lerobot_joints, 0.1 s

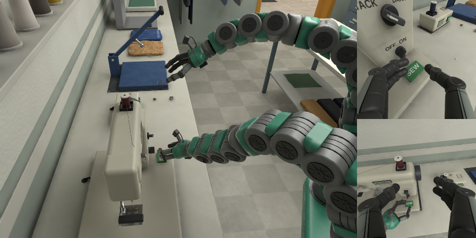R joints 4 4 1 19 30 15 49, 739 -158 411, 75 32 -57, 39 -92 0, 70, tips 0 -44 146, 12 43 147, -12 43 147. L joints -28 9 5 29 23 -7 62, 727 -78 101, 78 -29 -56, -35 -94 0, 33, tips 0 26 146, 12 -24 147, -12 -25 147. Camera 391 636 870, 29 -73 -61, -93 -37 1
{"right_j1.pos": 4.0, "right_j2.pos": 3.8, "right_j3.pos": 1.2, "right_j4.pos": 19.2, "right_j5.pos": 29.8, "right_j6.pos": 15.0, "right_j7.pos": 49.4, "right_grip.pos": 55, "right_thumb_x.pos": 0.0, "right_thumb_y.pos": -44.1, "right_thumb_z.pos": 145.9, "right_index_x.pos": 11.5, "right_index_y.pos": 43.1, "right_index_z.pos": 147.1, "right_middle_x.pos": -11.5, "right_middle_y.pos": 42.6, "right_middle_z.pos": 146.8, "left_j1.pos": -27.7, "left_j2.pos": 8.6, "left_j3.pos": 5.0, "left_j4.pos": 28.9, "left_j5.pos": 23.1, "left_j6.pos": -6.6, "left_j7.pos": 62.1, "left_grip.pos": 26, "left_thumb_x.pos": 0.0, "left_thumb_y.pos": 25.6, "left_thumb_z.pos": 145.8, "left_index_x.pos": 11.5, "left_index_y.pos": -23.7, "left_index_z.pos": 146.7, "left_middle_x.pos": -11.5, "left_middle_y.pos": -25.4, "left_middle_z.pos": 147.0}

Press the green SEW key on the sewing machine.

{"right_j1.pos": 4.0, "right_j2.pos": 3.8, "right_j3.pos": 1.2, "right_j4.pos": 19.1, "right_j5.pos": 29.8, "right_j6.pos": 15.0, "right_j7.pos": 49.5, "right_grip.pos": 56, "right_thumb_x.pos": 0.0, "right_thumb_y.pos": -43.7, "right_thumb_z.pos": 145.9, "right_index_x.pos": 11.5, "right_index_y.pos": 42.8, "right_index_z.pos": 147.0, "right_middle_x.pos": -11.5, "right_middle_y.pos": 42.4, "right_middle_z.pos": 146.8, "left_j1.pos": -25.6, "left_j2.pos": 6.5, "left_j3.pos": 5.8, "left_j4.pos": 30.6, "left_j5.pos": 21.8, "left_j6.pos": -6.7, "left_j7.pos": 60.9, "left_grip.pos": 36, "left_thumb_x.pos": 0.0, "left_thumb_y.pos": 31.2, "left_thumb_z.pos": 145.6, "left_index_x.pos": 11.5, "left_index_y.pos": -31.0, "left_index_z.pos": 146.5, "left_middle_x.pos": -11.5, "left_middle_y.pos": -30.8, "left_middle_z.pos": 146.8}
